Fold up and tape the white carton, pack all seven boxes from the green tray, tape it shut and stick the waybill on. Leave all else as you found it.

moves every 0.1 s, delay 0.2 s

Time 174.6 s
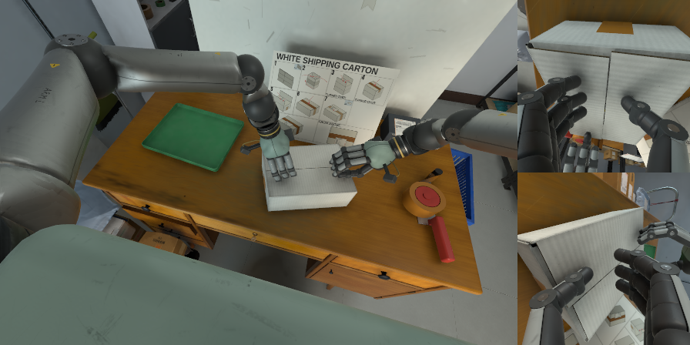C557 R562640342424564497436424506027t500477644i523522646m500522646r477522647e626548276 L521642349534594489496513599044t500532643i523462646m500470647r477470647e427555338 E515557

R513484498500499500500t500486502i500502500m500502500r500502500 Li500505500
R521482496508492498500t500486501i500505500m500505500r500505500 Li500505500
R526487492516485495500t500499499e504485493 Li500505500
R527495489520480493500t500505499r500503500e505492493
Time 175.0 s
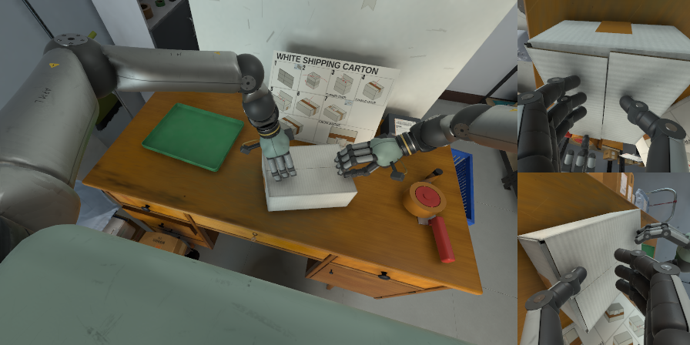C557 R566636341424565497435424503038t500467646i523523646m500523646r477523647e627546274 L520642349534594490495513599042t500530644i523463646m500470647r477470647e427555337 E515557

R526502488521477492500t500508499e503497495
R525506488521475492500t500506499e503498497 L499506499
R525506489521474493500e503498497 Li500505500
R525506489520474493500e502498497
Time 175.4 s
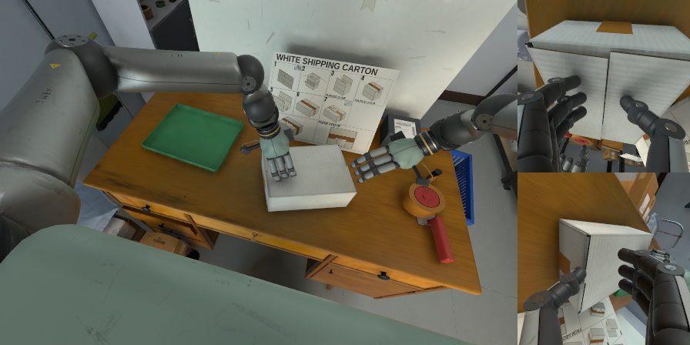C557 R578636336432573495433436462040t500469646i523527647m500527647r477527647e630542270 L520642349534594489495513599042t500530644i523463646m500470647r477470647e427555338 E515557

R525506488519473492500e502498497
R525505488518472492500e502499497
R525506488517472493500e503500496 Lt500498500i500502500m500502500r500502500
R525506488516471493500e503501496 Lt500492499i500505500m500505499r500505499
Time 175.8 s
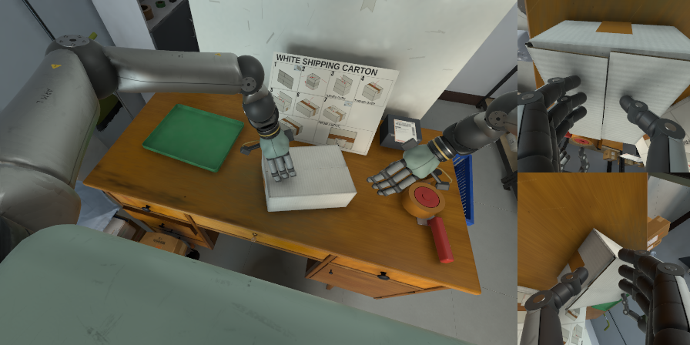C557 R591639330445583493455463419039t500471645i523527647m500527647r477527647e632541267 L520643349534594489495513599042t500530644i523463647m500470647r477470647e427555338 E515557

R525506488515471493500e501500497 Lt500488497i500508499m500507498r500507498
R525506488514470493500e502500497 Lt500489498i500508499m500505499r500505499
R524506487513470494500e504503495 Lt500495499m500502500r500501500
R524506487512469494500e503502496 Lt500502501i500507500m500498501r500498501
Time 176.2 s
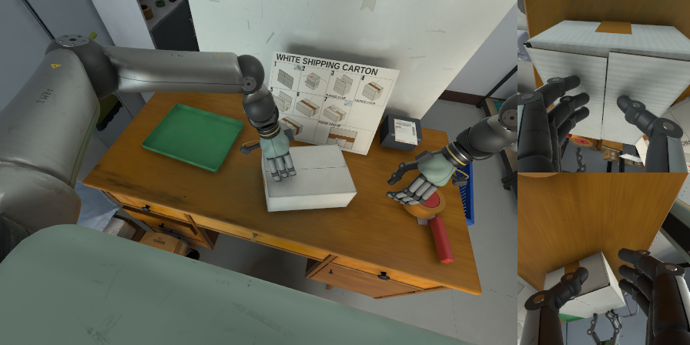C557 R603642325457590492492487401039t500471645i523527647m500527647r477527647e634541264 L520643349533594489495513599028t500522642i523463646m500476645r477476645e427555337 E515557

R525506487511469493500e504499495 L499504499500500500500t500506502m500497501r500497501
R524505488510469493500e501499497 Lt500507502i500505500
R524506488509468494500e504501495 Lt500507502m500497500r500497500
R525506488508468494500e503503495 Lt500507502
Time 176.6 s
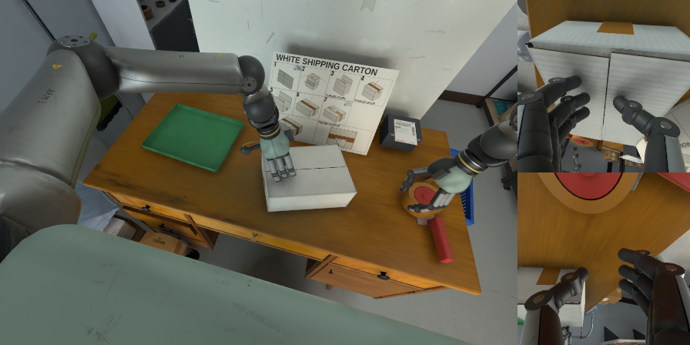C557 R612645320468594490532501405039t500471645i523527647m500527647r477527647e635541261 L520643349533594488495514599029t500521642i523464646m500474646r477474646e427555338 E515557

R525506488507468494500 Lt500507502i500503500m500498500r500498500
R524506487506468494500e502501495 L498504500t500507502
R524505489505467494500e502502496
R524506488504467494500 Lm500499500
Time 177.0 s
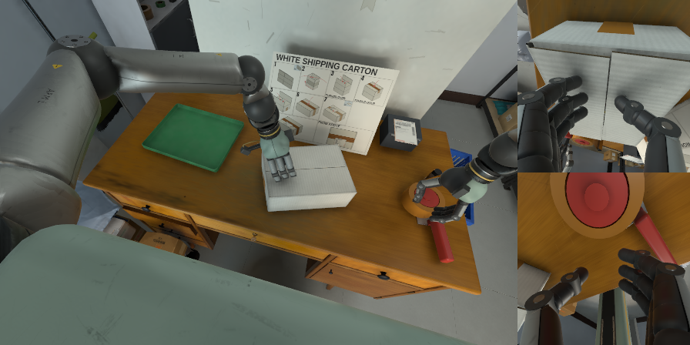C557 R625648314483598489577506436038t500471645i523527647m500527647r477527647e637541257 L520643349533594488495514599033t500523643i523465646m500472646r477472646e427555338 E515557

R524505488503468495500 Lt500507502r500499500
R519504490501474496500 Li500502501
R513503493500482496500
R506502497500490497500
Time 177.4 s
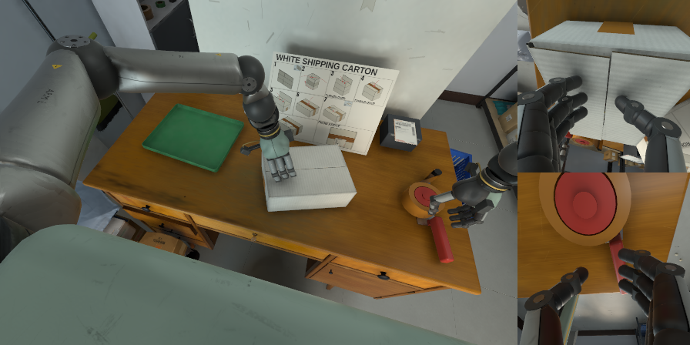C557 R636650310495599488597502476038t500471645i523527647m500527647r477527647e638541255 L520643349533594488495514599035t500524643i523465646m500471646r477471646e427555338 E515557

R501500499 Lt500507502
hold
hold
R500508497
